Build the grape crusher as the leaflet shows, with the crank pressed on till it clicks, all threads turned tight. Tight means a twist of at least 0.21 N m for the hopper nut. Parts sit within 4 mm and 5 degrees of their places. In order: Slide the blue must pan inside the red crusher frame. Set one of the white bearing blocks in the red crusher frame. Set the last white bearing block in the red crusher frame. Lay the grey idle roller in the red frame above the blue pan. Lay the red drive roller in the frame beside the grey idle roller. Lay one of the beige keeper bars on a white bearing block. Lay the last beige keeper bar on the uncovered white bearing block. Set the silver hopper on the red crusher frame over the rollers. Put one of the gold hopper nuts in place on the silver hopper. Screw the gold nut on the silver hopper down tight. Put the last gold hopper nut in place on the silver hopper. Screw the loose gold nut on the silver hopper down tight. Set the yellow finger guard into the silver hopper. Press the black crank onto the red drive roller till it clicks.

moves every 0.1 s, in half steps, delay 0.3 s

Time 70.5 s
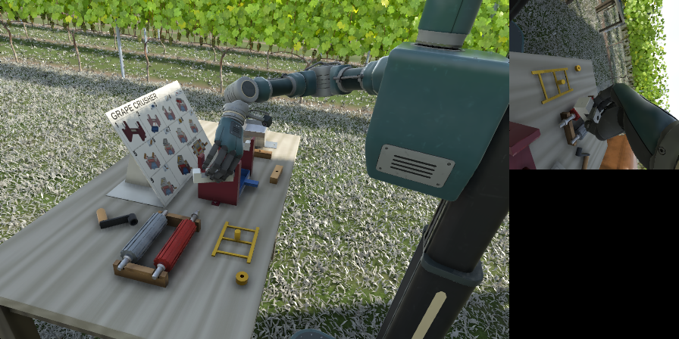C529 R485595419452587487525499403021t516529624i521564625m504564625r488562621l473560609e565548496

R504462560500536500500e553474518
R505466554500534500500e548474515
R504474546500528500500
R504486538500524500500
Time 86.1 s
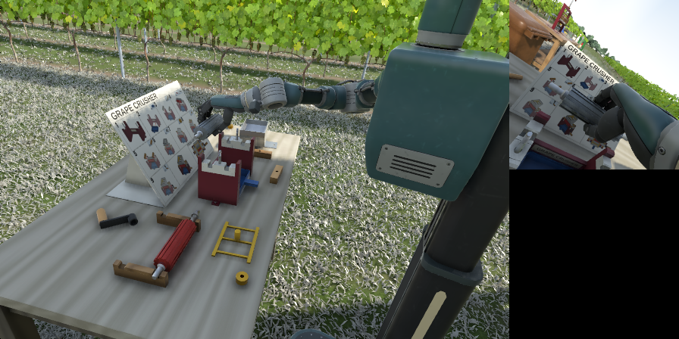C529 R476587467453588509414452519033t516522624i520569625m504570625r487571622l472570609e597562496

R510526498
R502514498
hold
hold
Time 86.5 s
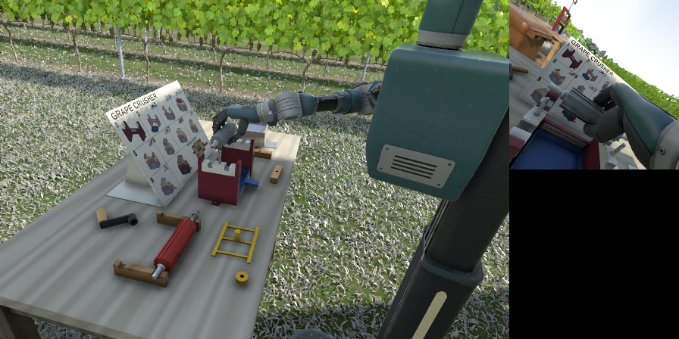C529 R484594466451587509415450518033t516522624i521569625m504570625r487571622l472570609e603563495

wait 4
R499498496502500500500
R495500495506500499500
R492502493508500498500t498531490m501491497
R495506495
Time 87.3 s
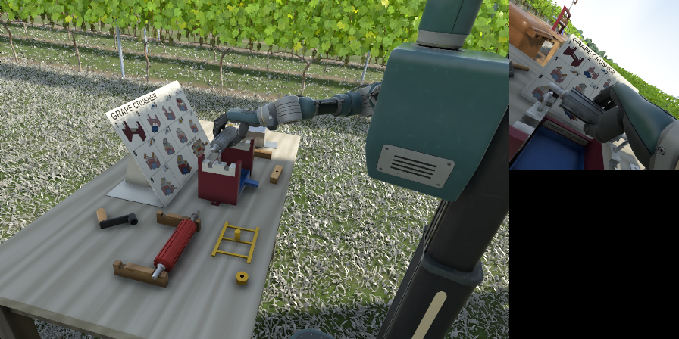C529 R484595466451587510415450518033t516522624i521569625m504570625r487571622l472570609e603563495

R499508496
R501508496
R501506496
R502508498
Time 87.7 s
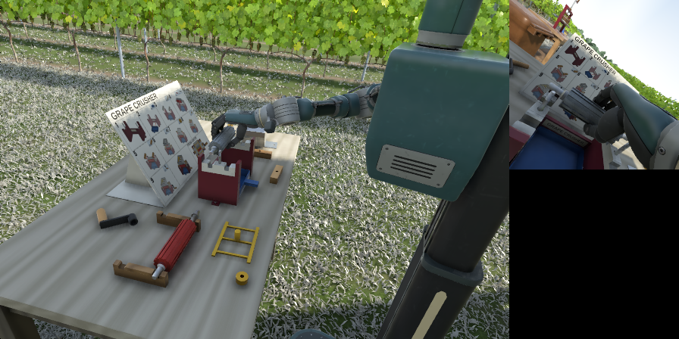C529 R483597466452587513415450517033t515522624i521569625m505570625r487571622l472571609e602565494

R502508498
R502508498
R502508498
R502508498
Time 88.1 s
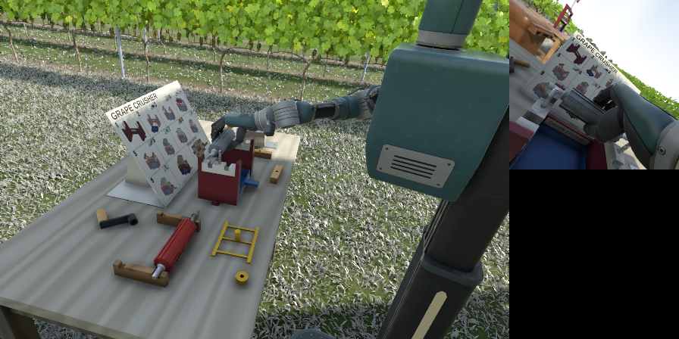C529 R483599466452587513415450517033t515522624i521569625m505570625r487571622l472571609e602566494

R501508496
R501508496
R502508498
R502506498
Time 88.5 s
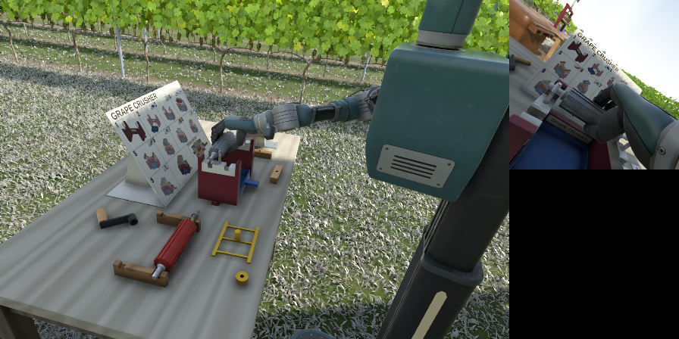C529 R483601466452587513415450517033t515522624i521569625m505570625r487571622l472571609e602567493

R502506498
R501508496
R501508496
R501508496
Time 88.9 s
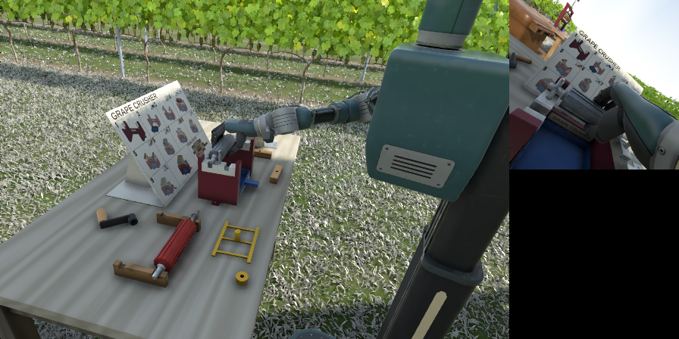C529 R483603466452587513415450517033t515522624i521569625m505570625r487571622l472571609e602568493

R504510497
hold
hold
R504502497t498526492i500486496m500491497
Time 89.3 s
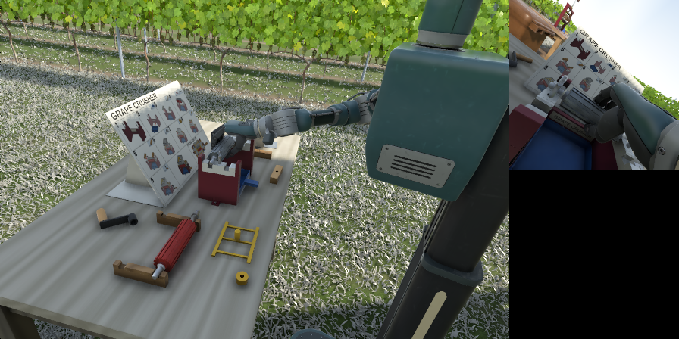C529 R482605466451587513415450517032t515523624i521569625m505570625r487571622l472571609e602569492

R504504497t499512498i500494499m500496499r500497499l501499500
Rt500499500i500501500m500501500r500501500l500501500
R504502497i500501500r500501500l500501500
R503500495t500498500i500501500m500501500r500502500l500502500
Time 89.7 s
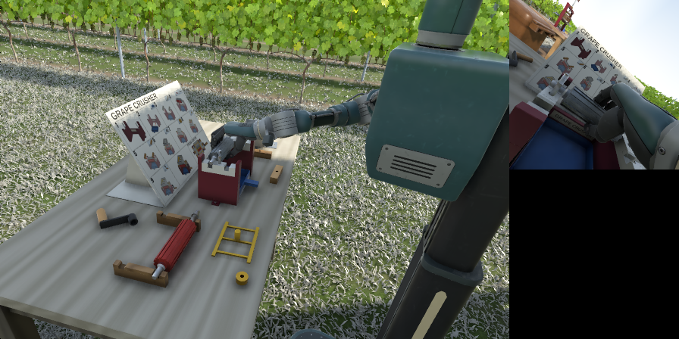C529 R482606466451586512415450517032t515523624i521569625m504570625r487571622l472571609e602569492

R503494495t500498500i500501500m500502500r500502500l500502500
R513472493t500496500i500503500m500503500r500504500l500504500e506478511
R520446490t500491500i500510500m500510500r500508500l500510500e510464516
R513428475t500490500i500512500m500511500r501509500l501508500e497470515
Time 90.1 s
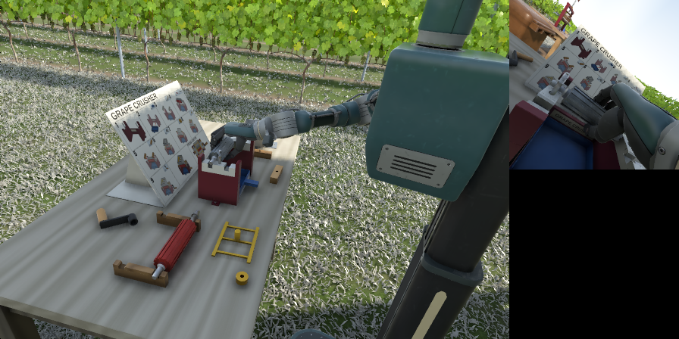C529 R483606466451587513415450517037t515521624i521572625m504573625r487574622l472573609e602569492

R495422458t500493500i500508500m500507500l500507500e469488508
R463438440500500498500t500497500i500502500m500501500r500502499l500504500e430516496
R436460430i500499500e400536482
R424472422500500498500t500501500e383540469
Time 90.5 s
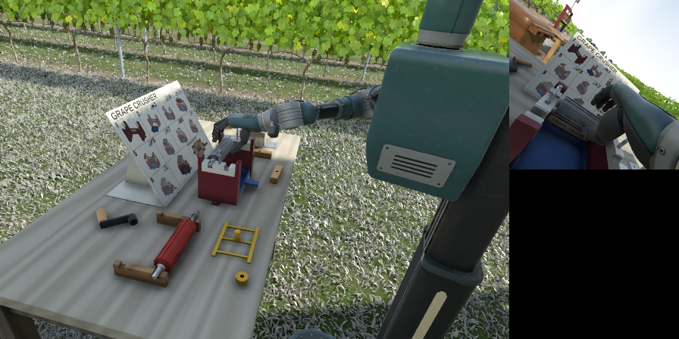C529 R485594463451586513415450517057t515512624i521583626m504583625r487582622l473582610e601564495

R426476417498500498500i500499500e384534461
R433480414498500498500e388528452
R440486408500502498500e396526444
R454494399500502498500e405524438
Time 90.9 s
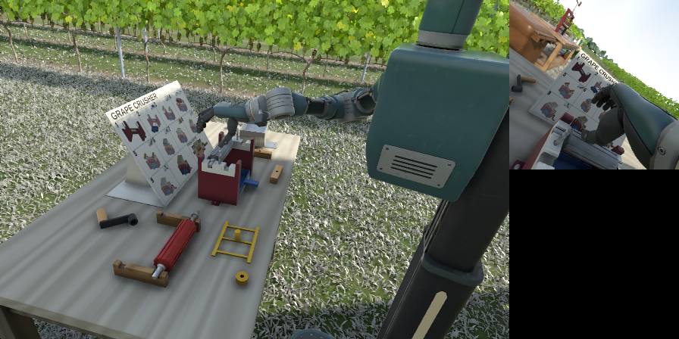C529 R472586448453587512414451517058t515510624i521584626m504583626r487583621l472586610e577572489

R468500394500500498500e417524436
R486510393498500498500e433526434
R498520394498500498500
R512540399500500498500
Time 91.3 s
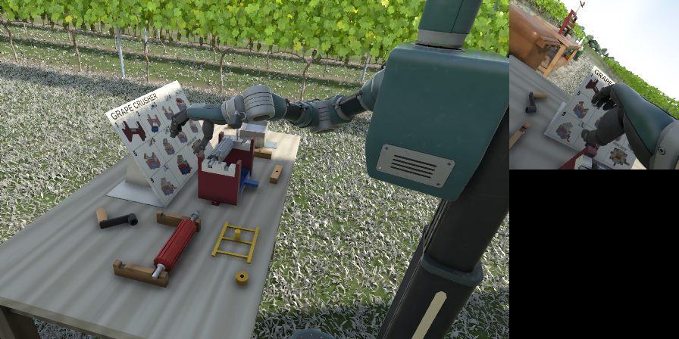C529 R461583428454588512414453518057t515511624i521583626m504583626r487583621l472586610e556578476

R518560408500500498500
R522572418500500498500
R523574426e504536452
R523570432e508530458
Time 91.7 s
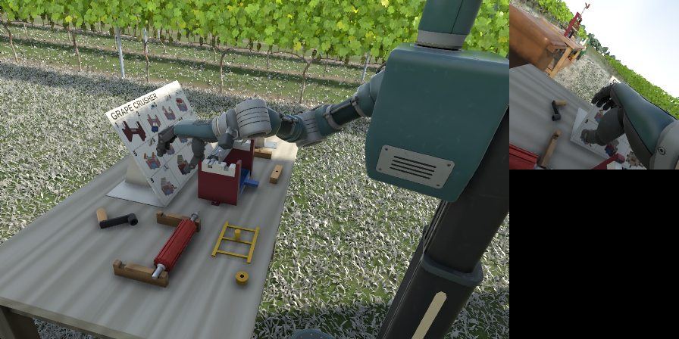C529 R461590407456589511413454519057t515511624i521583626m504583626r487583621l472586610e549585462

R520566439500500498500e508528460
R518556447e509524463
R516544458e508520472
R512532469e506514480
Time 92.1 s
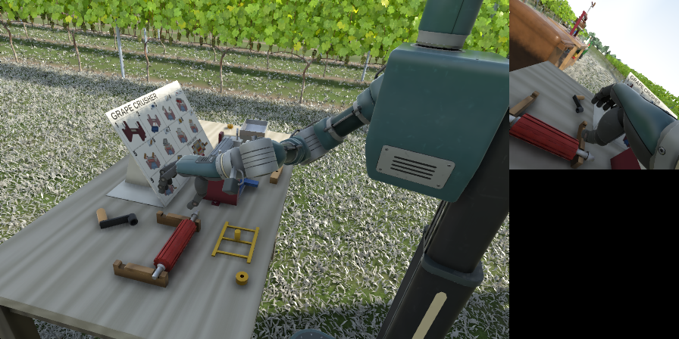C529 R465605392456589511413455519057t515511624i521583626m504583626r487583621l472586610e550592451

R508524478
R503512487
hold
hold
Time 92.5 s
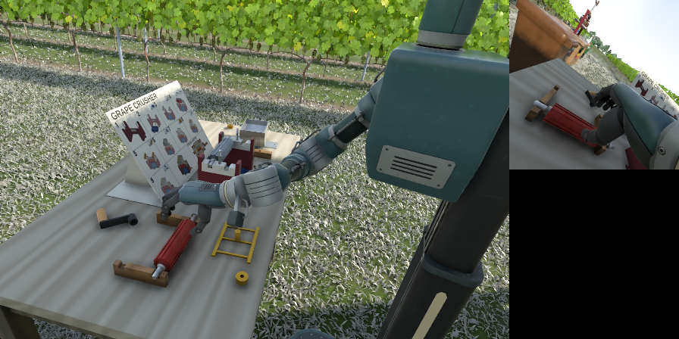C529 R468614384457590510412456519057t515511624i521583626m504583626r487583621l472586610e551596446

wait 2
R495520503
R489540504
R487548505
R488544502
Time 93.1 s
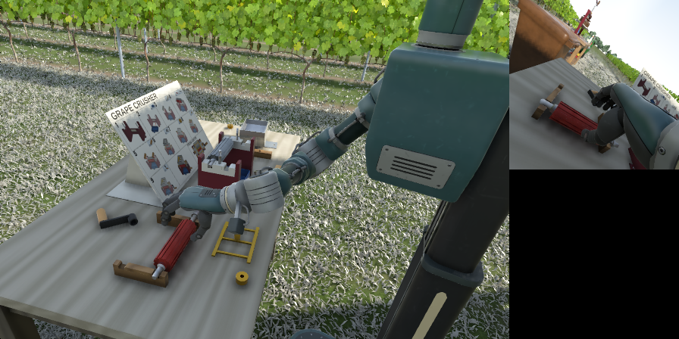C529 R468615383457590510412456519057t515511624i521583626m504583626r487583621l472586610e552596446

R492538502e502500502
R496528499
R498514498
R502506498
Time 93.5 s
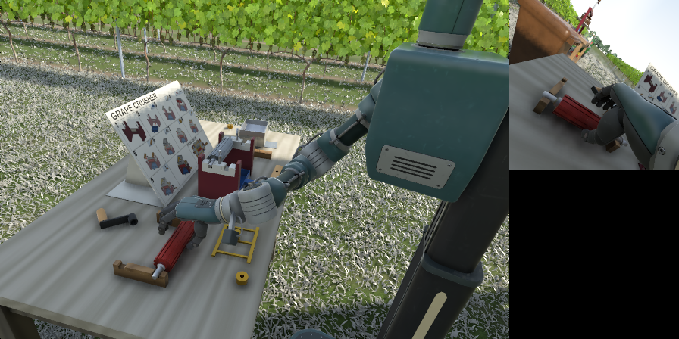C529 R465625384457590510412456519057t515511624i521583626m504583626r487583621l472586610e553597445

hold
hold
Rt500503500i500498500m500497500r500497500l500499500
Rt500508500i500492500m500491500r500491500l500493500
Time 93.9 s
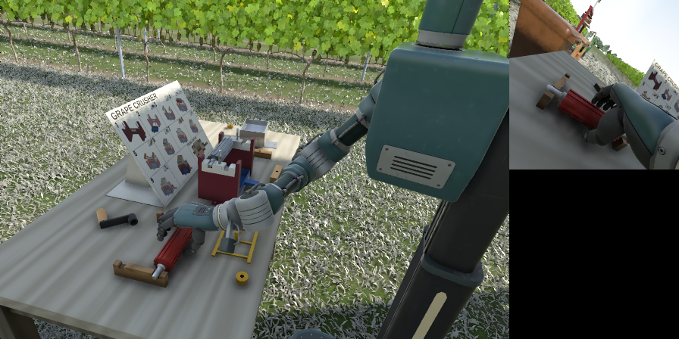C529 R465628384457590510412456519057t515511624i521583626m504583626r487583621l472586610e553597445

Rt500512500i500488500m500488500r500488500l500489500
Rt500511500i500488500m500489500r500489500l500490499
Rt500503499i500498499m500499499r500495500l500494499
Rt501515496i500495498m500498498r501498500l500497500
Rt503530491i500488497m500495498r501496499
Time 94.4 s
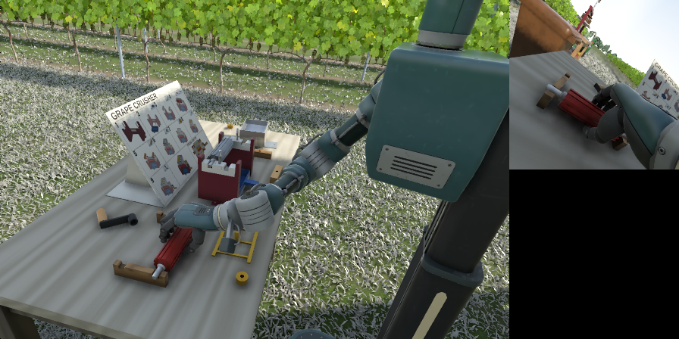C529 R465628384457590510412456519038t515519625i521572626m504572626r487572622l472575609e553597445

Rt504538487i500483496m500492498r501495499
R500498498498500500500t503535487m500491497
Rt504538486i499480494m500488496l500496500
Rm500488497
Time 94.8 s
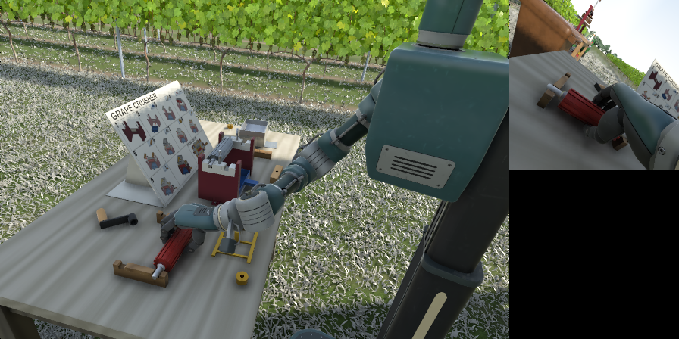C529 R465628384457590510412456519036t515521624i521572625m504572625r488573622l472572609e553597445

R500498500500500500500r500494498l500498500
Rl501498500
R500494498
R500472498
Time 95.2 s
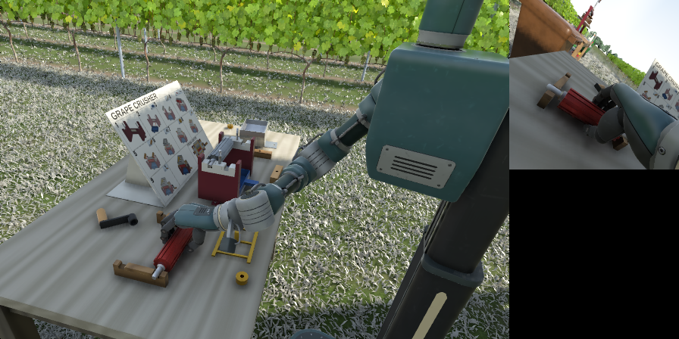C529 R465628384457590509412456519035t515521624i521571625m504571625r488572621l472570609e554597446

R502444500500500502500
R505420503501500504500e484486513
R508406507501500506500e481480516
R510398508501500506500t501539485r500496500e479480515
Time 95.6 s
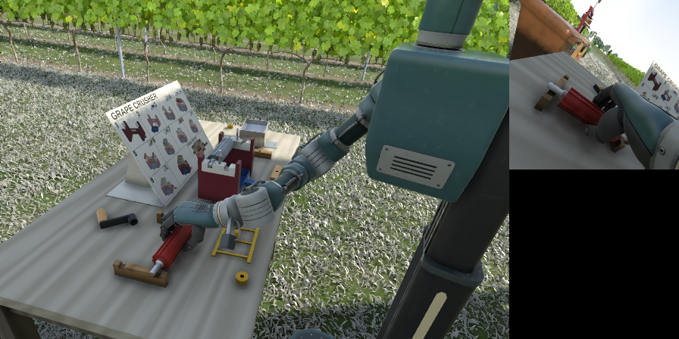C529 R465622384457590510412456519035t517521624i521571625m504571625r487571621l473569610e553597446

R510398510502502508500e478480513
R512400510502502508500e478478511
R516402507502500508500r501495499e477478509
R525414503502500510500e483484508
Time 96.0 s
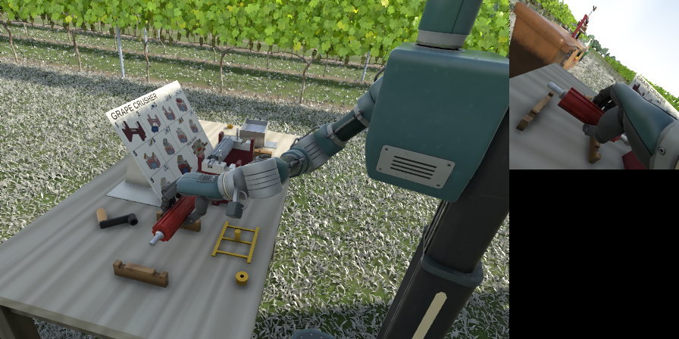C529 R466602387453588510414452519035t517521624i521571625m504571625r487571622l473569610e549593449

R533428501502500512500e489490506
R540446498505500513500e497494507
R540462496505500513500e503500505
R525480495502500510500e505502503
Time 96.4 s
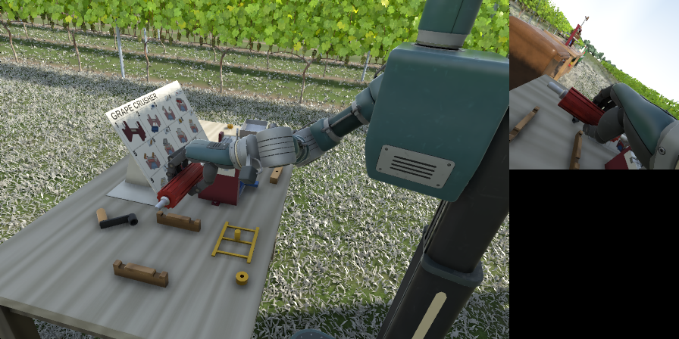C529 R471584388447584511418446518035t517521624i521571625m504571625r487571622l473569610e545589451

R509494496t500539485i500481495r500494499e500500502
hold
hold
hold
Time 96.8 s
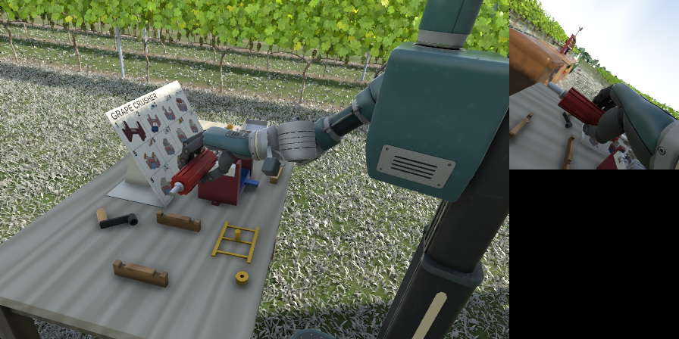C529 R476579388441580513422440517035t516521624i521571625m504571625r487571622l473569610e546589451

Rt500538486m501490497r501494498l499499500
hold
hold
R503498495t499537487i499482495
hold
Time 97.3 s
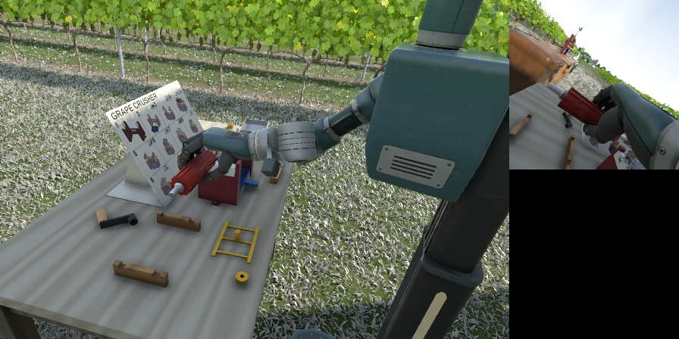C529 R476579388441580513422440517035t516521624i521571625m505571625r487571622l472569610e545589452

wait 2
Rt500536487i500483495m500491497r500495499l501498499 B500498500
B502492500
R502498500 B504482500
B507472500
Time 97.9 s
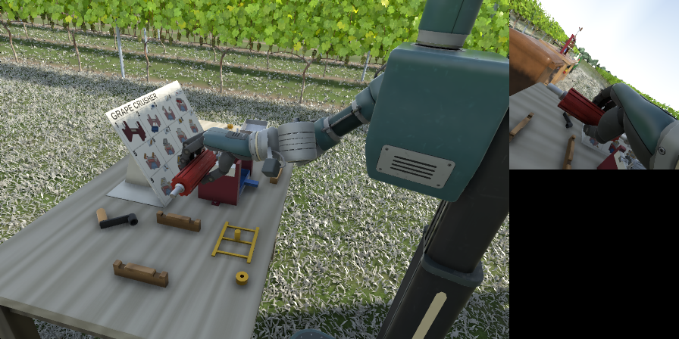C529 R476579388441580513422440517035t515521624i520571625m505571625r487571621l472569610e546589451

Rt500537486i500482495r501494498l500499500 B509463500
B510456500
B511450500
B512446500
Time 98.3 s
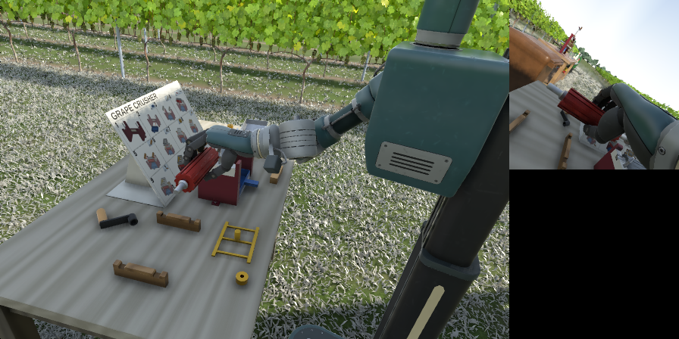C529 R478579396441580513422440517035t515521624i521571625m504571625r487571622l473569609e548589462

B513444501
B514442501
B514442500
B513444500
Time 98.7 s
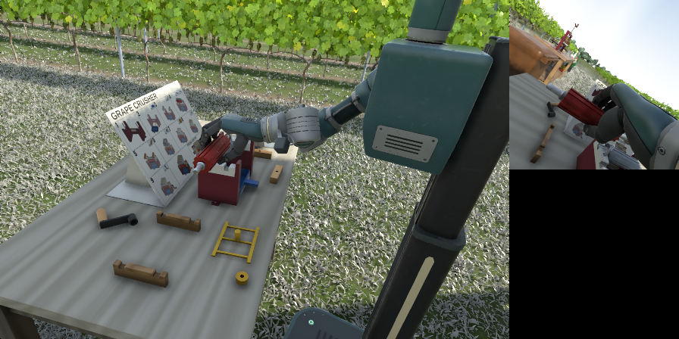C529 R484579417441580513422440517035t515521624i521571625m504571625r487571621l473569609e554589484

B512448500
B511453500
B509460500
B507467501
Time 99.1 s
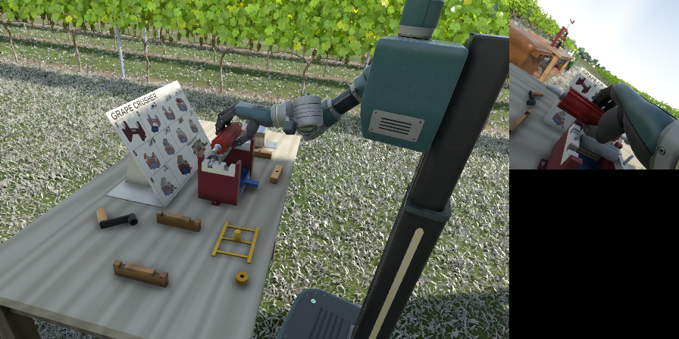C529 R491579442441580512422440517035t515521624i521571625m504571625r487571621l473569609e561589508

B505476501
B504485500
hold
hold
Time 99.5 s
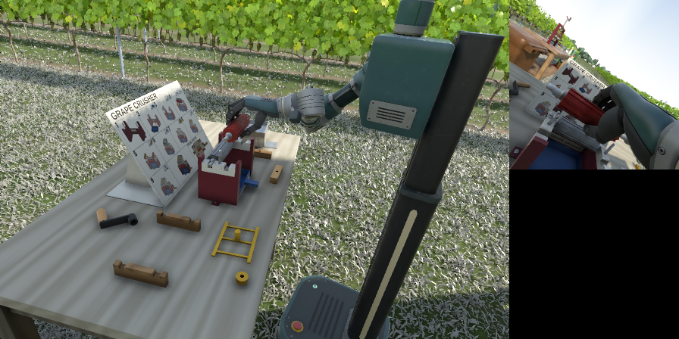C529 R495579458441580512422440517035t515521624i521571625m504571625r487571621l473569609e564589522

hold
hold
hold
Rt499537487i499483496r500495499l499499500
